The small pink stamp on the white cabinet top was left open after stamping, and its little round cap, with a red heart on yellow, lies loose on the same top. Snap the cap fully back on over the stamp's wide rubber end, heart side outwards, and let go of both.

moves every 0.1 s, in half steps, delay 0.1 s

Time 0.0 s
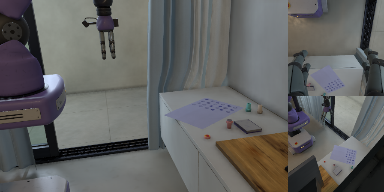C519 R460547527500600500483500599126t518426647i518574647m482574647r482426647e435431468

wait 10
R505502495t500506500i500494500m500494500r500506500
R515504490500500498500t500512500i500489500m500489500r500511500
R529510479t500511500i500489500m500489500r500511500
R542514469501500496500t500509499i500489499m500489499r500510499
R558520457501500494500t500506500i500489500m500489500r500511500
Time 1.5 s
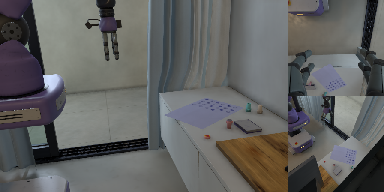C519 R465549524501600500483500599108t518438647i518562647m482562647r482438647e437431468

R569526449501500492500t500505500i500489500m500489500r500511500
R576530444501500492500t500505500i500488500m500488500r500512500
R580530441503500491500t500507500i500489498m500489498r500511498
R584532440503500491500t500508499i500489493m500489493r500511493
R582534441500500490500t500508500i500488487m500488487r500512488
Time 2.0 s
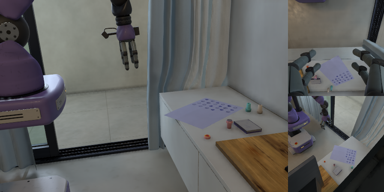C519 R486557509508600502483500599081t518448647i518545646m482545646r482455646e444433464

R582536441500500490500t500509498i500488486m500488486r500513486
R580536441501500492500t500509494i500489490m500489490r500511490
R582538441501500492500t500509491i500490496m500490496r500510495
R580538443502500490500t500510488i500497499m500497499r500503499
R580540441502500490500t500511490i500496500m500496500r500504500
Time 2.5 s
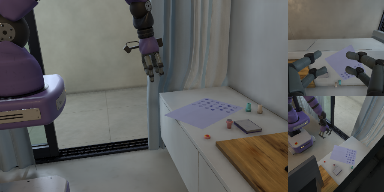C519 R509567493516599503483500599049t518462639i518527631m482527631r482473631e456439460

R580542441500500490500t500509494
R578544443500500490500t500508497
R577544446502500490500t500500501i500492497m500492497r500508497
R576548444502500490500t500503500i500499500m500499500r500501500
R576550444501500492500t500505497i500493497m500493497r500507497
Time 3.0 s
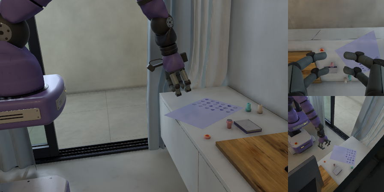C519 R531579477525597504483500599032t518473632i518522630m482522630r482478630e471450454

R569548449501500492500t500503499i500503501m500503501r500497501
R562546454503502491500r500497501
R553542461501500492500
R544538469501500494500t500499500
R533530477501500494500
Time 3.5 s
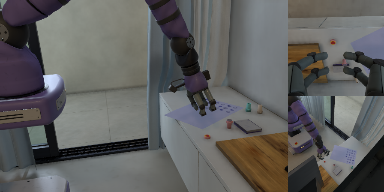C519 R549593464531595505483500599031t518476631i518523630m482523630r482476630e483464446

R525522480
R516514487
R511510492500500498500
R504504497
hold
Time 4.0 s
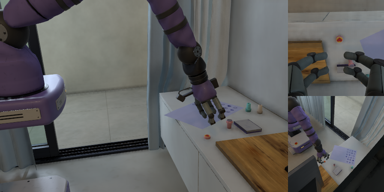C519 R555598460533594506483500599032t518476631i518524630m482524630r482476631e487471443

hold
hold
R501506506
R502516510
R500532512
R500542512
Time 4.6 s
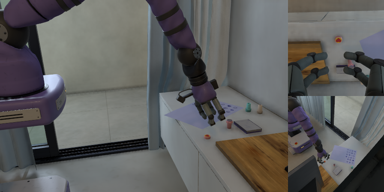C519 R555599462534594506483500599032t518476631i518524630m482524630r482476631e488472445

R499544508
R501540504
R500536502
R500532500
R500524500
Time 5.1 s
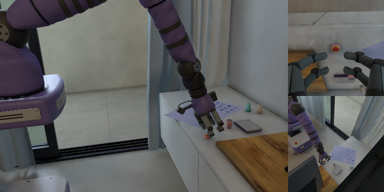C519 R555611463533594506483500599032t518476631i518524630m482524630r482476631e491481449

R500518500
R500512500
R498508500
hold
hold
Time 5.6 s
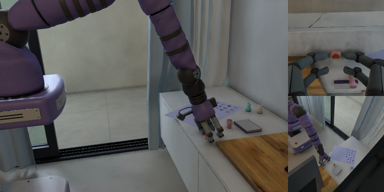C519 R555616464534594506483500599032t518476630i518524630m482524630r482476631e493485450

R500500500t500507500i500495500m500495500r500506500
Rt500512500i500489500m500489500r500511500
Rt500512500i500489500m500488500r500512500
Rt500498500i500499500m500499500r500501499
Rt500498498i500497498m500500498r500501498
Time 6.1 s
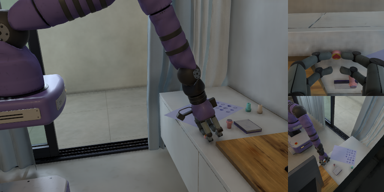C519 R555615464534594506483500599018t518484632i518518631m482514631r482486631e493485450

Rt500501497i500494496m500498497r500502497
R500496500m500495497r500505497
R500490500502500498500t500505499i500496499m500496499r500504499
R502482502501500496500t500503500i500498500m500500501r500500501
R504470501501500496500
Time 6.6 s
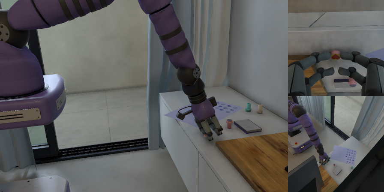C519 R555614464535594506483500599018t518483630i518517630m482512628r482489628e492484450

R511460508501500494500i500497499
R523456517500500490500t500504499i500495498m500499500r500501500
R535462529500500490500
R548474535502502490500
R555488540502502488500
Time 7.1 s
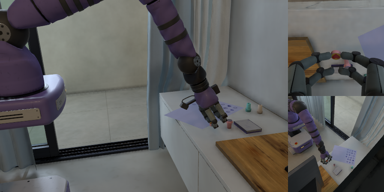C519 R562604468542591507483500599017t518484631i518517631m482512629r482488629e490478453

R557496542502500488500
R553500540502498488500i500494498
R541504532500500490500
R530504524501500492500
R521502515
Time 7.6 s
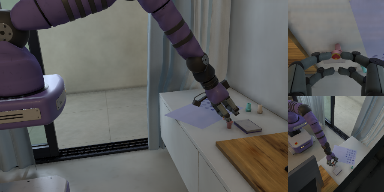C519 R575604479551586508483501599017t518484631i518517631m482512629r482489629e491486461

R511500506502500498500
hold
R500498500
hold
hold
R500502500496500501500
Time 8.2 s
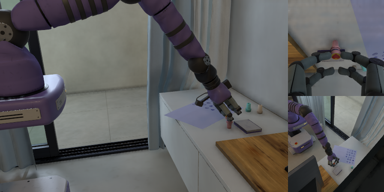C519 R577604480552585509483500599017t518484631i518517631m482512629r482489629e491488461

R502506500494500501500
R502506500496502501500
R500506498
R502504502
R504502501
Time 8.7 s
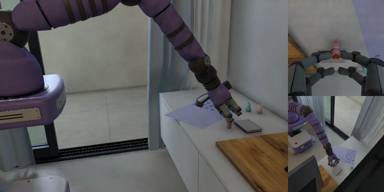C519 R578606480552585506484503599017t518484631i518517631m482512629r482489629e491490464

R504500499500500502500
R504500499499500504500
R504502499497498509500
R502504502498498514500
R502504500498500516500
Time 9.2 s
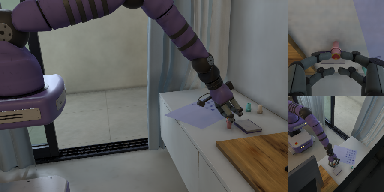C519 R579606480547588505483503599017t518484631i518517631m482512629r482489629e493492461

R502504500497500519500
R502502500497500517500
R502502500498500514500
R500500502499500508500
hold
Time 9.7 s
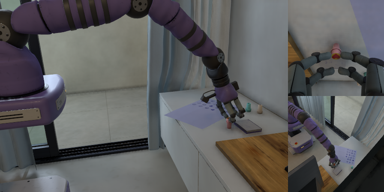C519 R579607480533594503483503598017t518484631i518517631m482512629r482489629e495499454

hold
hold
Rt500502499i500496498
Rt500501499i500498499
Rt500499500i500501500m500501500r500499500
Rt500498500i500502500m500502500r500498500
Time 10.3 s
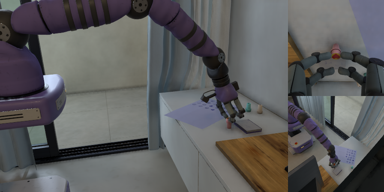C519 R579607480533594503483503598017t518483631i518517631m482512629r482489629e495499454

Rt500498500i500502500m500503500r500497500
Rt500497500i500503500m500503500r500497500
Rt500496500i500505500m500507501r500493501
Ri500503499r500493501
Rm500506501r500494501
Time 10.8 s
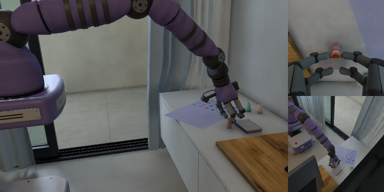C519 R579607480533594503483503598025t518480631i518521631m482516629r482485629e495499454

Rm500503501r500496501
R502500500m500502501r500498501
R506498499504498499500
R508494501506498499500t500505499i500498500m500498500r500502500
R506490501t500506499i500496500m500495500r500505500
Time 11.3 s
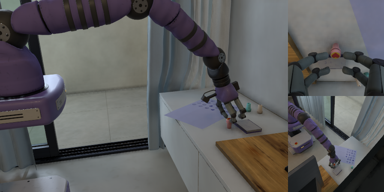C519 R579607480533594504482502598028t518478631i518522630m482521630r482479630e496500453

R500488502i500496500
R500490500t500503500i500496500m500496500r500505500
R500494500t500502500i500496500m500495500r500505500
Rt500502500i500496500r500505500
R500500500t500503500i500496500m500495500r500505500
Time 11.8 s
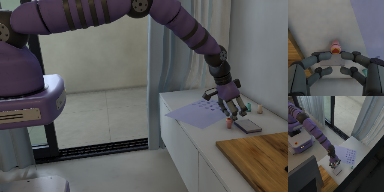C519 R580605481534594506482500598017t518484630i518517630m482516630r482485630e496498452

R500502500t500503500i500496500m500495500r500504500
R498502500t500504500i500496500
R498502500t500504500i500496500
R500504500t500500499i500498499m500498499r500502499
R500512500t500502498i500495497m500494497r500507497
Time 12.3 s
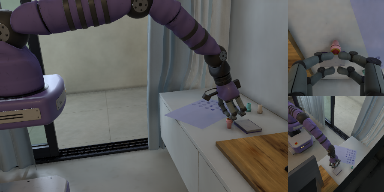C519 R580606481533594506482500598006t518489631i518511630m482509630r482490630e496499452

R500516500t500500499i500499500m500499500r500501500
R500518500t500503499i500496498m500496498r500504498
R498520500t500505499i500493497m500493496r500507496
Rt500506498i500491496m500491494r500509494
Rt500504500i500493499m500492496r500508496
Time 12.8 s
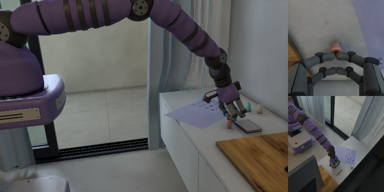C519 R581607481534594506482500598000t518492627i518507627m482506629r482494629e496501452

Ri500496500m500494497r500507497
Rt500502501i500497500m500495497r500505497
Rt500501502i500499501m500497498r500503498
R496506501t500500502i500500502m500498499r500502499
R496494501m500499499
R498486500t500499502i500501502m500499500r500501500
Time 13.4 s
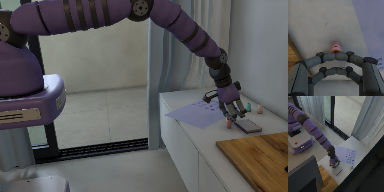C519 R580607481533594506482500598000t518493627i518505627m482506629r482494629e496501452

R500476500m500499500r500501500
R500468498t500496501i500505501m500504501r500495501
R496460499t500488502i500514502m500513501r500487501
R483446497t500482502i500519501m500519501r500481501
R469436495t500485502i500516501m500516501r500484501
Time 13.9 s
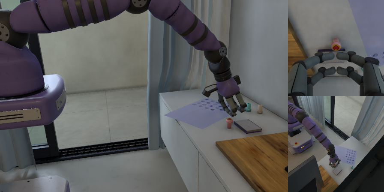C519 R580600480534594506482500598007t518488630i518511630m482510630r482489630e495494452

R460436492r500490500
R454442491
R462458492
R475476496t500500499
R488492498
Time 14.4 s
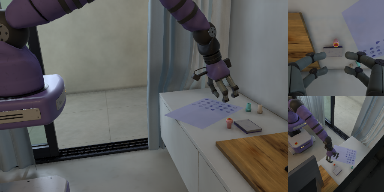C519 R569585479534594506482500598038t518473632i518527631m482526631r482473631e488474450

hold
Rt500500499
hold
hold
hold
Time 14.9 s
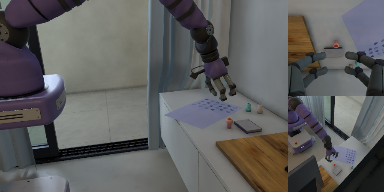C519 R568584478534594506482500598038t518473631i518527631m482526631r482473631e487472449

hold
hold
hold
hold
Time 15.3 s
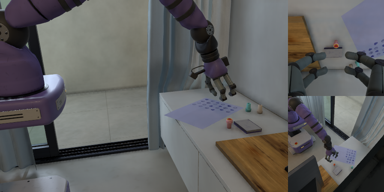C519 R568584478533594506482500598038t518473630i518527631m482526631r482473631e487472449

hold
R500498500
done
